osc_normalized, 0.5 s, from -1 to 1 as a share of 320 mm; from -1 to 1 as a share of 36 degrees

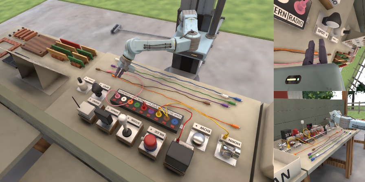R 769 -172 125, 62 -33 -71, 48 -56 67, 14. Camera 1246 317 768, -51 -38 -77, -51 86 -9

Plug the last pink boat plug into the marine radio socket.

[-0.101, -0.129, 0.055, -0.364, 0.557, 0.486, 0.62]
